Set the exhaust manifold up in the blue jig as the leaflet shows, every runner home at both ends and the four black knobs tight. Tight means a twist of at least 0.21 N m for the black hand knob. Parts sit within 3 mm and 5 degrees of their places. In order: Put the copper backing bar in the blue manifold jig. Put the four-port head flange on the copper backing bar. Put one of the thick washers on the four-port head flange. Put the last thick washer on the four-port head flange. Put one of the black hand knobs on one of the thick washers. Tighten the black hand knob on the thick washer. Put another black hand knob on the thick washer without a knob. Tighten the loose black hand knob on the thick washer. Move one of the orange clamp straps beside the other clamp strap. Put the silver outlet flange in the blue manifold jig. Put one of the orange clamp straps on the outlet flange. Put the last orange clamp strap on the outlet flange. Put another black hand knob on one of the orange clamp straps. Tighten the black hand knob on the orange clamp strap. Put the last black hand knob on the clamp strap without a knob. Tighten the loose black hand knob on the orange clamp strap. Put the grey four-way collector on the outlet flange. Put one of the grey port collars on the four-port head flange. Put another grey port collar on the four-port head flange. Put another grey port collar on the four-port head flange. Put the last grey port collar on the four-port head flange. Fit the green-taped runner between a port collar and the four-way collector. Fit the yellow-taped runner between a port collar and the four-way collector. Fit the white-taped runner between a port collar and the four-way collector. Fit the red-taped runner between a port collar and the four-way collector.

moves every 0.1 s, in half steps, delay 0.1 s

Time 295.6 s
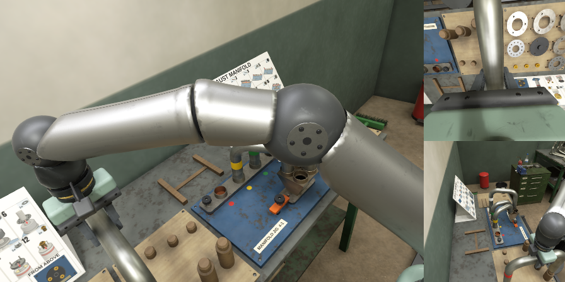C535 R434599329501600500428500431037e523542317

R562460555500484500500
R574462567502484501500
R579468570502482501500
R580472571501482498500
R580478571501482498500
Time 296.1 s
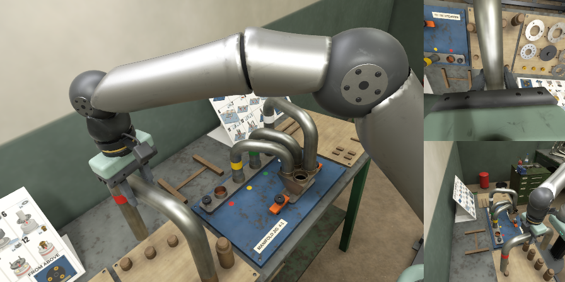C535 R452591346499600500441500419037e539530322

R582482572500482500500
R584484573500482500500
R582488572501482498500
R579492573501484498500
R581494574501484498500
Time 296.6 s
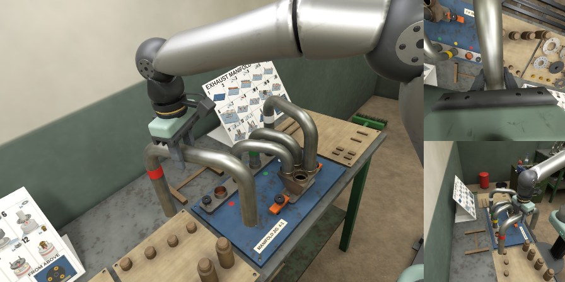C535 R475588365500600500458500409037e555523325

R582498575500482500500
R582502572500482500500
R580506571501482498500
R580512571503482499500
R578516567503484499500
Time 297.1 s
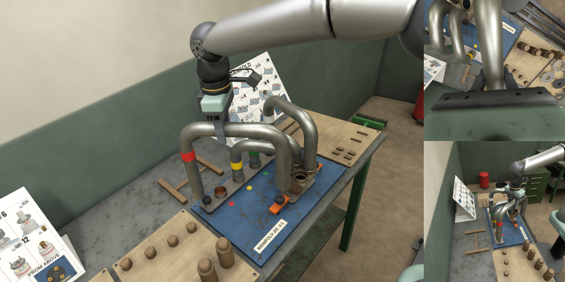C535 R497590386500600500476500403037e565520327

R566516557501486498500e524502522
R548518543498490499500e516504523
R527518525500494500500
R510514507
R501506498
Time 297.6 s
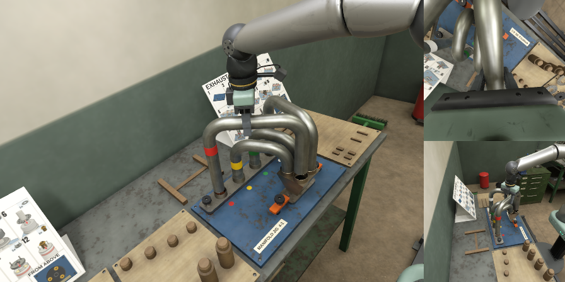C535 R511597397500600500486500401037e571520332

hold
R500494500
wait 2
R500496500
R502498501
R502502501
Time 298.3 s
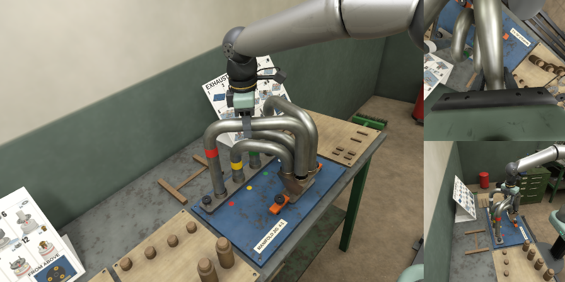C535 R511598398500600500486500401037e571520332

R500504500
R498506499
R498508499
R500508500
R500508500
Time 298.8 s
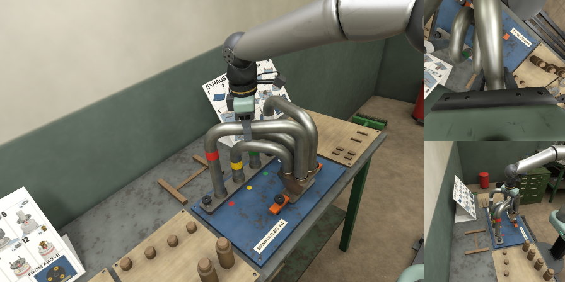C535 R511601398500600500486500401037e570521333

R500512500
R501514498
R501512498
R500506500
R500500500
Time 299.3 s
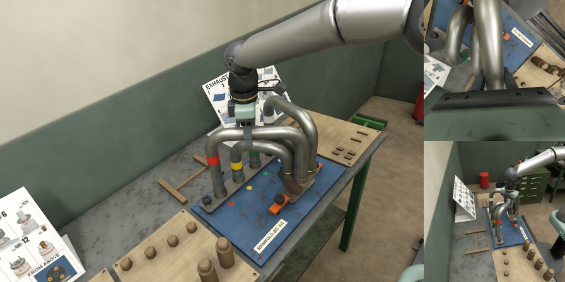C535 R511605398500600500486500401037e570521333

hold
hold
R502504501500500500515
hold
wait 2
R498492499
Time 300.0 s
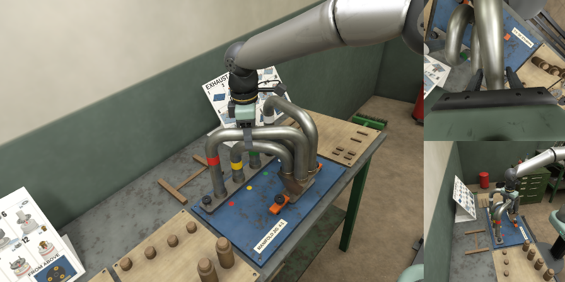C535 R511606398500600500486500401052e570521334

R498478499
R501464498
R500454500
R505448496
R511446486
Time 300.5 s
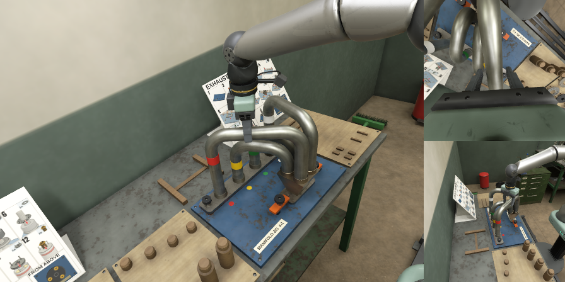C535 R511599398500600500486500401052e570520332

R524444475
R535440461
R545438448
R550440444
R551450447
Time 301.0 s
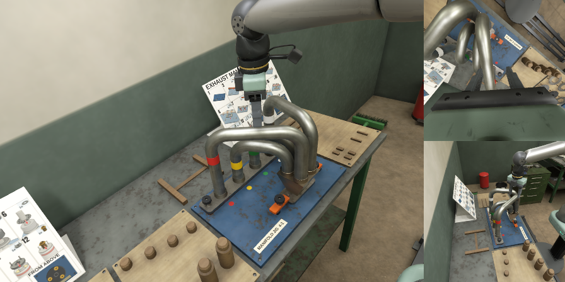C535 R519582389500600501486501401052e577515320

R549462446498500499500
R541478455
R528496468
R515506484
R506504494
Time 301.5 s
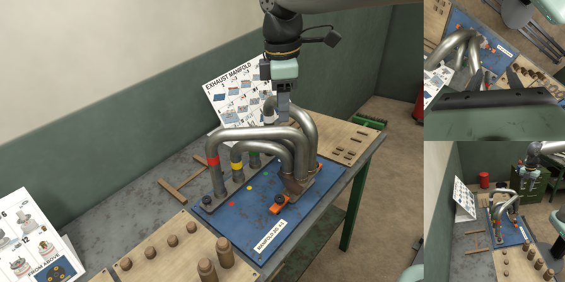C535 R530574376500600500486500401052e584512303

hold
R500500500
hold
hold
hold
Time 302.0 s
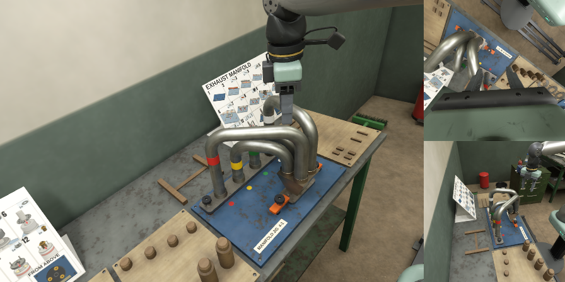C535 R531575375500600500486500401052e584512302

hold
hold
hold
hold
hold
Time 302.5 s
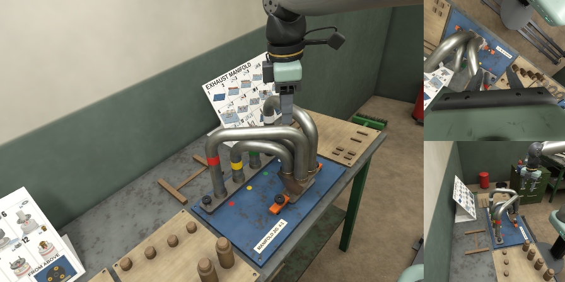C535 R531575375500600500486500401052e584512302

done
